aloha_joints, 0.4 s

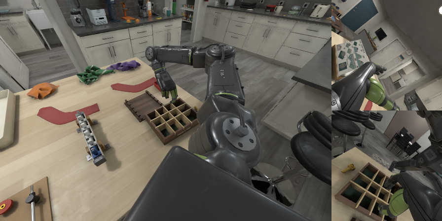R joints 105 75 -114 78 112 -115 -153, 327 -508 153, 0 0 -100, -92 39 0, 50, tips 15 14 124, 23 80 125, 6 79 126, -10 40 66, -21 39 59. L joints 62 26 -22 133 14 -91 128, 506 139 530, 73 -67 8, -68 -74 2, 96, tips 15 12 123, 21 -106 124, 4 -106 125, -13 -107 122, -28 -104 102. Torso joints 462. Base. Head -57 46. Camera 66 -70 586, 37 -58 -72, -84 -54 0
[1.084, 0.460, -0.388, 2.316, 0.239, -1.583, 2.230, 1.00, 0.015, 0.012, 0.123, 0.021, -0.106, 0.124, 0.004, -0.106, 0.125, -0.013, -0.107, 0.122, -0.028, -0.104, 0.102, 1.836, 1.317, -1.997, 1.366, 1.950, -2.000, -2.669, 0.52, 0.015, 0.014, 0.124, 0.023, 0.080, 0.125, 0.006, 0.079, 0.126, -0.010, 0.040, 0.066, -0.021, 0.039, 0.059, 0.462, 0.000, 0.000, 0.000, -1.000, 0.809]

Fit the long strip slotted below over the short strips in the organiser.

[1.086, 0.459, -0.389, 2.315, 0.239, -1.585, 2.230, 1.00, 0.015, 0.012, 0.123, 0.021, -0.106, 0.124, 0.004, -0.106, 0.125, -0.013, -0.107, 0.122, -0.028, -0.104, 0.102, 2.231, 1.256, -2.415, 1.364, 2.069, -1.999, -2.692, 0.53, 0.015, 0.014, 0.125, 0.024, 0.080, 0.125, 0.006, 0.079, 0.126, -0.010, 0.041, 0.065, -0.021, 0.039, 0.059, 0.461, 0.000, 0.000, 0.000, -0.999, 0.809]
